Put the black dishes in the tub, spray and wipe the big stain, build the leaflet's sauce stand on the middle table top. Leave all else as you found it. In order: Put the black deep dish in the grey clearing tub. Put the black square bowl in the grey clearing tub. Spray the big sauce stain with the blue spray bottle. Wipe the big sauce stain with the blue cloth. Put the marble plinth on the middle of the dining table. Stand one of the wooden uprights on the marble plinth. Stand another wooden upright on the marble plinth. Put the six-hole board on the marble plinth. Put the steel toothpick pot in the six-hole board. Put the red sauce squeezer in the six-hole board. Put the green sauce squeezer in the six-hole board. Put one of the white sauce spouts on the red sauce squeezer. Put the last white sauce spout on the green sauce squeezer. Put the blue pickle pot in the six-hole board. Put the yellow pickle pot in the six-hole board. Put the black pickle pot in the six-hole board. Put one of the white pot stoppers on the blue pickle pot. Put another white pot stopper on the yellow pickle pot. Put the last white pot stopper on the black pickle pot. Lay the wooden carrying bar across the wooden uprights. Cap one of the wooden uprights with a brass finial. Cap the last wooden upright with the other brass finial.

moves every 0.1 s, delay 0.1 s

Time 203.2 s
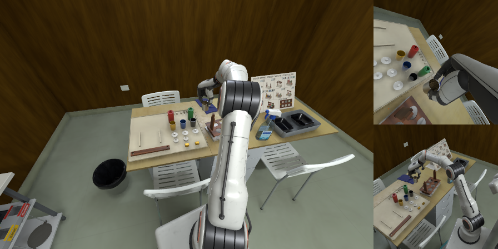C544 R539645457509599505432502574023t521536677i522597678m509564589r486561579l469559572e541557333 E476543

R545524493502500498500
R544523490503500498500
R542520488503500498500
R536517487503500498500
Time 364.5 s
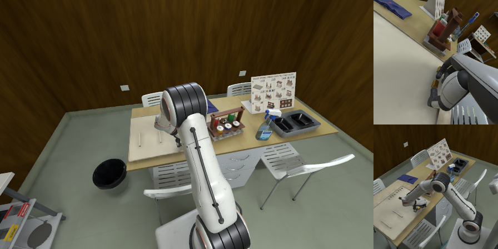C544 R507696407501600500597499523018t524539655i524594656m509562605r486557594l470555585e505558329 E476543

Rt500502500i500495500
Ri500495500
Rt500502500i500495500
Rt500503500i501495500
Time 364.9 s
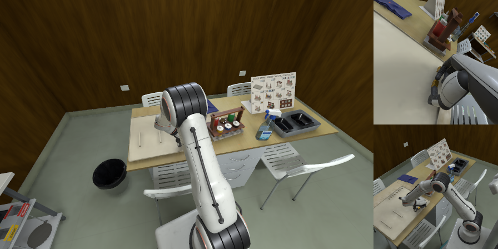C544 R507696407501600500597499523012t524542655i525588657m509562605r486557594l470555585e505558329 E476543

Rt500504500i500499500
Rt500502498i500497498
Rt501510495i502490494m500500496r500501497l500501497
Rt502517492i503482491r500500496l501500496
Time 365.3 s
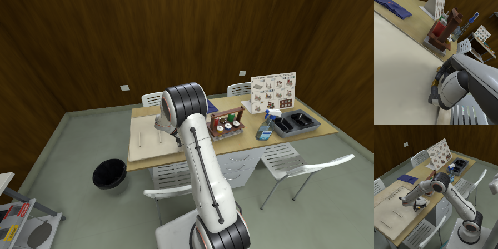C544 R507696407501600500597499523009t524544654i525587656m509562605r486557594l470555585e505557329 E476543

Rm500500495r500500496l501501496
Rt502519492i503481491m500500495r500500496l501501496
Rt502520491i504481490r500500496l501501496
R501494500500499501500i504480490m500500496r500500496
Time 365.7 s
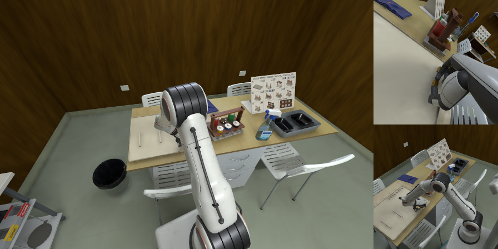C544 R507696407501600500597499523009t525544654i525586657m509562598r486557588l470556579e505557329 E476543

R502483500500498500500t502521491m500500496r500501496l500501497
R506474502500494500500m500500496r500501496l500501497
R512473504500489500500t502521490i503480489m500500496r499501496l500501497
R517473506499485499500m500501496r499501497l500501497
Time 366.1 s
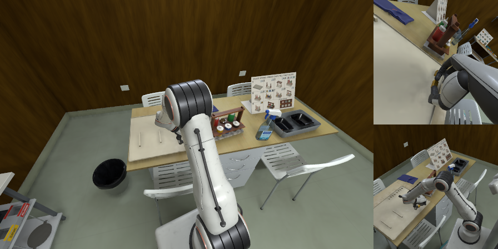C544 R508688408500600500595499530009t525544655i526586657m509562593r486558583l470558575e508554326 E476543

R517474506499483499500
R518473507500483499500m500502498r500502498l500501498
R519473507500483499500
R520473508499483498500
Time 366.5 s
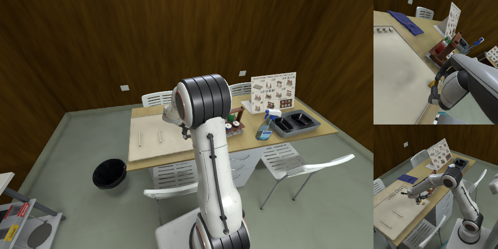C544 R516676411502600499585499553010t525544655i525586657m509563590r486559580l469559572e515546317 E476543

R521473509499483498500m500500499r499502499
R521472510499483498500
R522472509499483498500
R523471510499483498500
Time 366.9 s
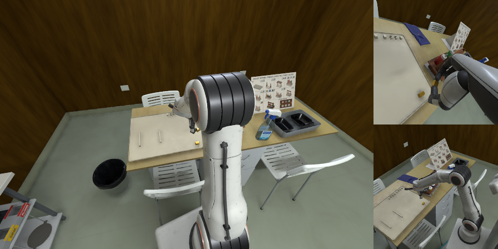C544 R525665416505600498567498574010t525544655i525586657m509564589r485561579l469559572e522541308 E476543

R523472511499483498500
R523472512500483497500
R524472512500483496500
R524473512500484496500
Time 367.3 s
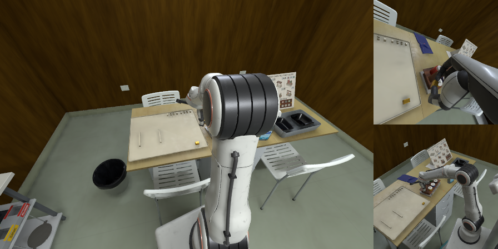C544 R536653421510599498545497589010t525544655i525586657m509564589r485561579l469559572e527538302 E476543

R524474512501483496500
R523477511502483496500
R521479511502484496500
R518482511503484496500
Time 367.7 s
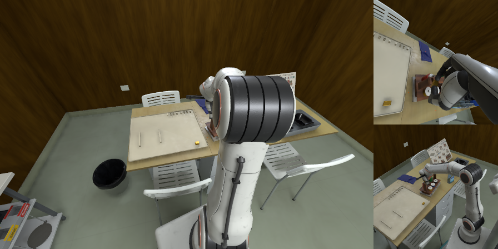C544 R546642427516599502521494598010t525544655i525586657m509564589r485561579l469559572e531537298 E476543

R516485510504483496500
R512489507504484496500
R507494504504486497500
R504497503504488498500
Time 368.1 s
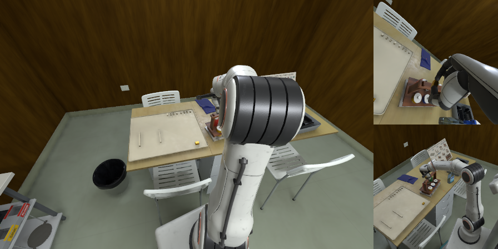C544 R552636432521597512496489599010t525544655i525586657m509564589r485561579l469559572e533537297 E476543

R502499502505489498500
R500500501504490498500
R499501500504491499500
R497502500504492499500
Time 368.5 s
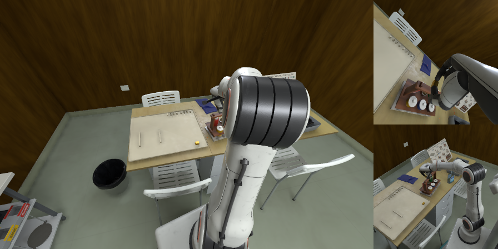C544 R553636433522595521479483596010t525544655i525586657m509564589r485561579l469559572e534537296 E476543

R496504499504492499500
R495504499503491499500
R495506499503491499500
R494508499504491500500
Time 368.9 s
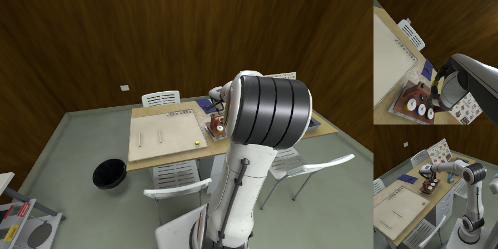C544 R552638434521594529467479592010t525544655i525586657m509564589r485561579l469559572e535537296 E476543

R494510498504491500500
R496514499503494500500
R498515499
R500509499501499500500
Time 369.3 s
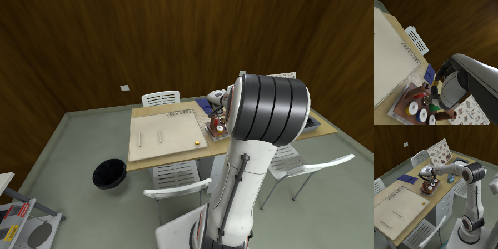C544 R549644434518592535457475587010t525544655i525586657m509564589r485561579l469559572e536537298 E476543

R500502499
hold
hold
hold
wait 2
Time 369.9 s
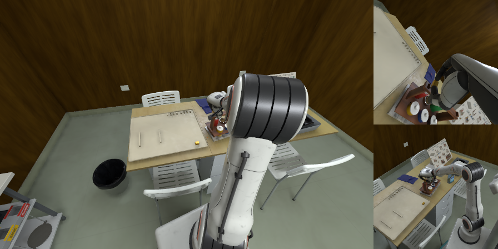C544 R549645434517592536457475587010t525544655i525586657m509564589r485561579l469559572e536538300 E476543

R499499499
hold
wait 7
R499500498499500503500
R499501497497499505500
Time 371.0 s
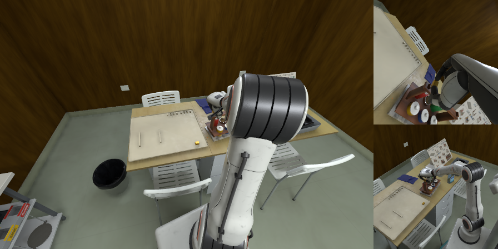C544 R549645434517592536457475587010t525544655i525586657m509564589r485561579l469559572e536538299 E476543

R499501497497499505500
R500501498498499504500
R501502500
R501503503
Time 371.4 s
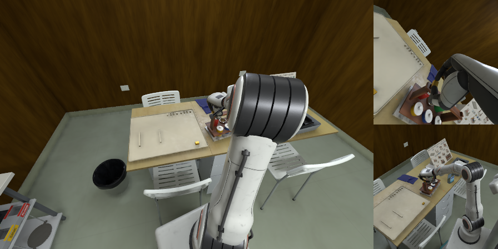C544 R548646433511594532457475587010t525544655i525586657m509564589r485561579l469559572e537538301 E476543

R501503503
R501502502
R501501502498501502500
R501501503496501505500
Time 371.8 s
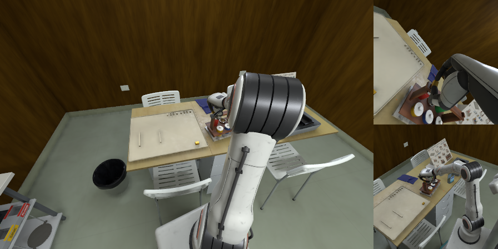C544 R549648434510594532457475587010t525544655i525586657m509564589r485561579l469559572e538539303 E476543

R502502504492501507500
R502502504489501509500
R502502503486502509500
R501502502485502508500
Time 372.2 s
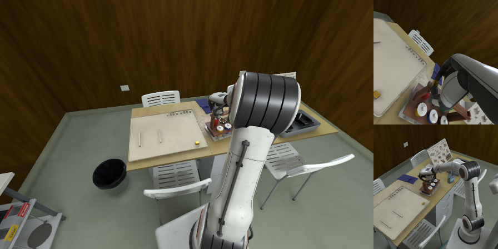C544 R549649435501598521461481590010t525544655i525586657m509564589r485561579l469559572e540541308 E476543

R501502501487501506500
R501502500489500504500
R500501499494500502500
hold
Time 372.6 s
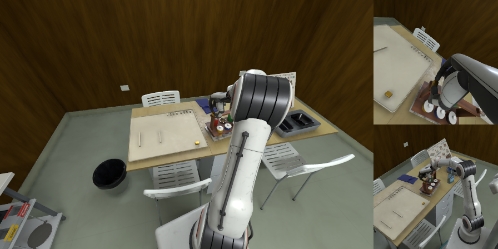C544 R549651435492600500463497593010t525544655i525586657m509564589r485561579l469559572e543545316 E476543

R499499499500500500500
R500499499
hold
hold
hold
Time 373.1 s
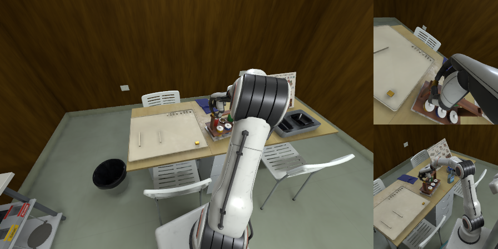C544 R549651435491600499463498593010t525544655i525586657m509564589r485561579l469559572e544546317 E476543

R499500499499500499500
R499501499
R499504499499500500500
R500508498
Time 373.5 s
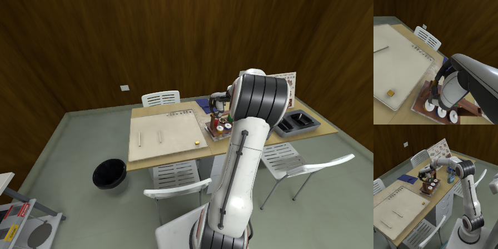C544 R549651435492600498463499593010t525544655i525586657m509564589r485561579l469559572e543546317 E476543

R500513498
R499517498
R499517498499500500500
R499513498
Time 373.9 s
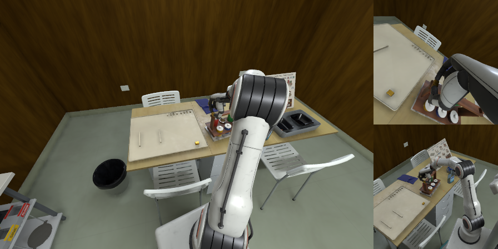C543 R549653436492600498463499593010t525543654i525586656m509564589r485561579l469559572e544546319 E476543

R500505498
R500498498
R500496498
R500494498
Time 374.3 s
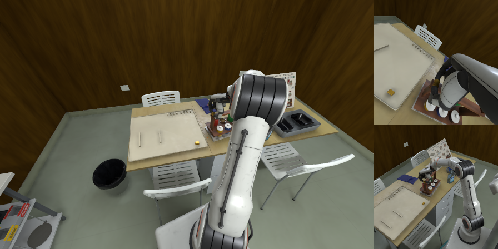C544 R549653435492600497463500593010t525544654i525586657m509564589r485561579l469559572e544547318 E476543

hold
hold
hold
R500503499t501516494i503484492
R500506499t500505498i501494498
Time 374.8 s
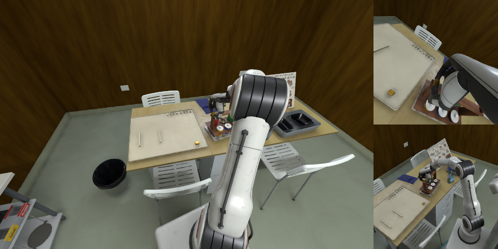C544 R549652435492600497464500593010t525544654i525586657m509564589r485561579l469559572e544546318 E476543

R499505499t500499500i500501500
Rt500499500
Rt500498500i500502500
Rt500498500i499503501
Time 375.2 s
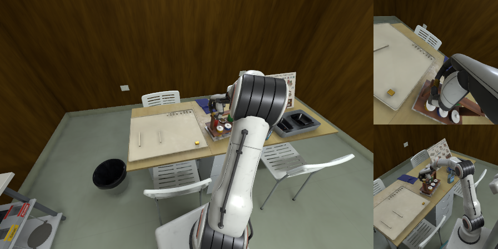C544 R549654435492600497464500593012t524542654i525587656m509564589r485561579l469559572e544547318 E476543

Rt500495500i499508500m500499503r500499502l500499502
Rt499494501i498511501m500499508
Rt499497500i499507500m500497510r500497508l500499506
Rt500501500i500502500m500498510r500498506l502496506
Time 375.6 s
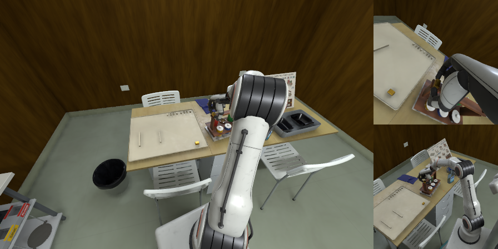C544 R549655435492600497464500593020t524537655i524594657m509563592r486560581l469558573e544547319 E476543

Ri500499500m500500508l501498508
R500496499m500501506r500500503
R500485499500501500500i500499500r500500503l500501504
R499474498500504500500r500500503
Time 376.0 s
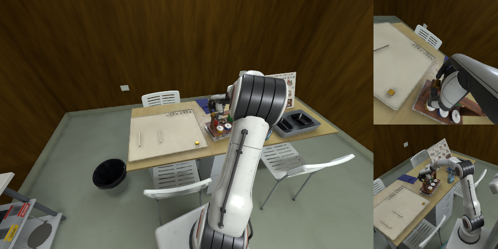C544 R549654435492600497463500593020t524538655i524596657m509561604r486558588l469556582e544547318 E476543

R497474496500509499500r500500503l501500502
R494481494499515499500r500500503
R494486493498517499500
R493489493498518498500r500499502
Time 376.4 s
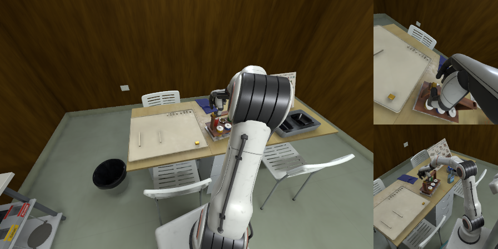C544 R548645434492600497477501597019t524538655i524596657m509562605r486558592l469556584e540543312 E476543

R493492493499518498500
R492494492499517498500
R493496491499517498500
R492498491499517498500
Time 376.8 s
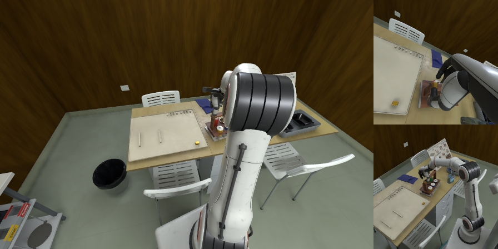C544 R545641431493600497504503600019t524538655i524595657m509562605r486557594l470556585e536539304 E476543

R491501491499517499500
R491504490499518499500
R491507489499518498500
R490509489499518498500
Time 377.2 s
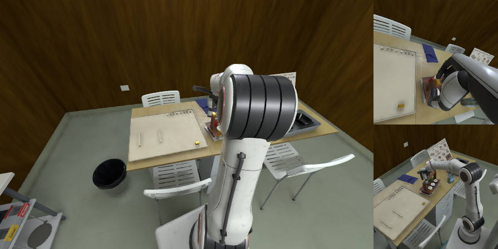C544 R541642427493600499531504595019t524538655i524595657m509562605r486557594l470556585e532538300 E476543

R490512489499517498500
R490515488498517498500
R489519488499518499500
R489522489499518499500
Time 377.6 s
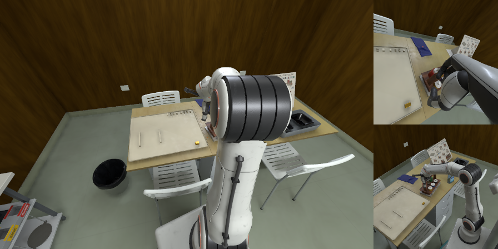C544 R537647422495600499555504583019t524538655i524595657m509562605r486557594l470556585e529537299 E476543

R489525488499518498500
R488526489499518498500
R487530489499517498500
R487533489499517498500
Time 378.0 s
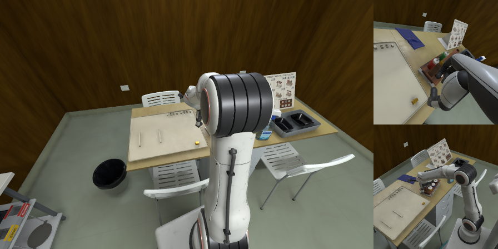C544 R532657418496600500576503565019t524538655i524595657m509562605r486557594l470556585e526539305 E476543

R488536490500518499500
R488538491500518499500
R488539492499517498500
R489537493499515498500
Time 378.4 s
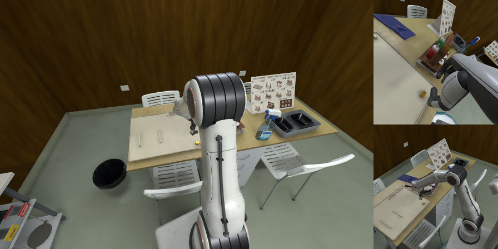C544 R527673414498600501591501541019t524538655i524595657m509562605r486557594l470556585e520545316 E476543

R492529494500511499500
R495520495500508500500
R497508498500504500500
hold
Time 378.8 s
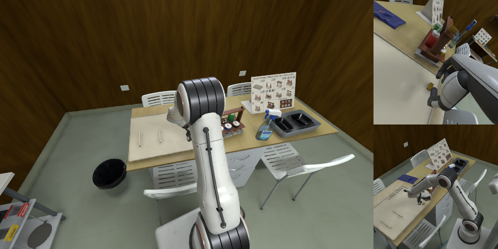C544 R523687411501600501597499524019t524538655i524595657m509562605r486557594l470556585e514552326 E476543

hold
hold
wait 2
R501500499
hold
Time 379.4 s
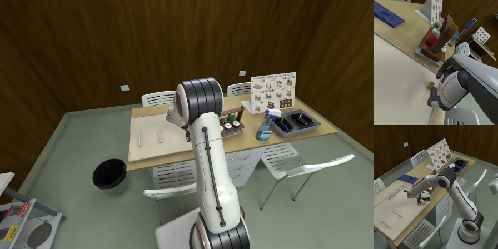C544 R523687411501600500597499523019t524538655i524595657m509562605r486557594l470556585e514553327 E476543

R501499499
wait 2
R502509499
R503518499500501500500
R503520499
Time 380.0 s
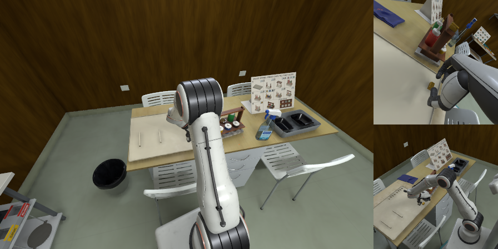C544 R523689411501600500597499523019t524538655i524595657m509562605r486557594l470556585e514553328 E476543

R502515500
R501507499
R500501499
hold
